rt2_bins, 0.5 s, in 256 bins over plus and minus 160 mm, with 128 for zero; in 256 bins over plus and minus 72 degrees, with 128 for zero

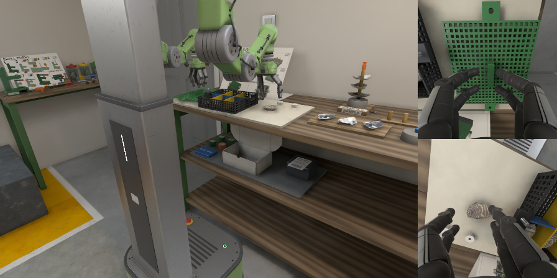R 501 -98 890, 0 0 -100, -39 92 0, 60, tips 18 -66 146, 18 10 156, -18 14 157, -18 -64 147. L 514 363 890, 0 0 -100, 4 100 0, 30, tips 18 23 146, 18 -23 146, -18 -23 146, -18 23 147. Base. Camera -502 -716 1180, 65 65 -40, 69 -72 -6

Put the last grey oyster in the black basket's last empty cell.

0 129 129 114 133 130 143 134 128 128 128 128 128 128 128 128 128 128 128 128 128 128 128 128 128 128 194 128 128 128 128 128 128 128 128 128 128 128 128 128 128 128
